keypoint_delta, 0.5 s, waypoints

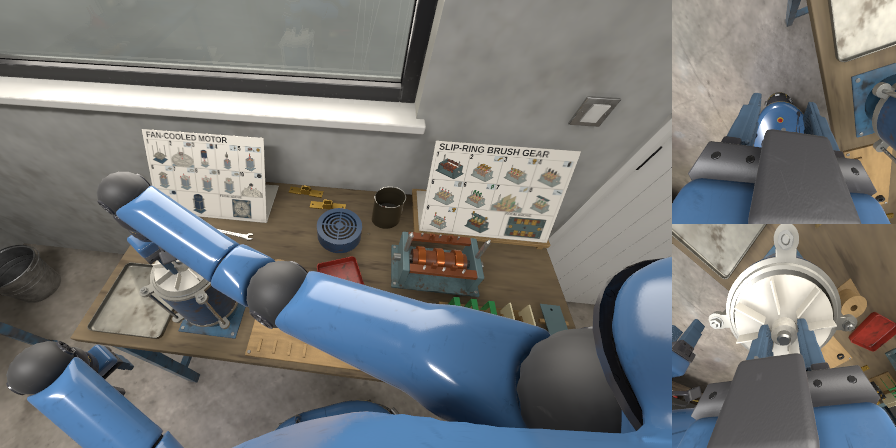R -357 590 341, 0 100 -1, 64 1 77, 35. L -498 729 124, -14 98 10, 58 0 81, 58. Base. Head -13 53. Camera 863, 0 80 60, 100 0 0

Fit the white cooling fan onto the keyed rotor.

R501480499495501499501501506 L500500500 B500500500 E501500
